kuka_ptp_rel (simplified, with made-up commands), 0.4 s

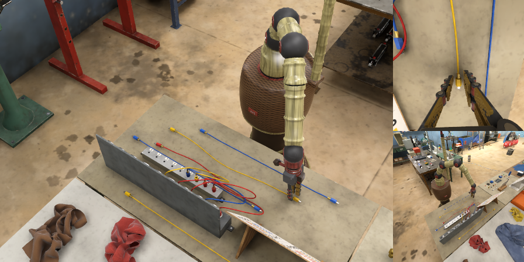R joints -43 34 33 81 10 29 -62, 472 446 35, -2 10 -99, -99 -10 0, 28. Torso joints 277. Base. Camera 1509 977 1792, -44 -48 -76, -69 73 -6

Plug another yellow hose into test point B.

PTP_REL {A1 -0.04, A2 1.07, A3 0.38, A4 -0.61, A5 0.28, A6 -0.85, A7 -0.28}
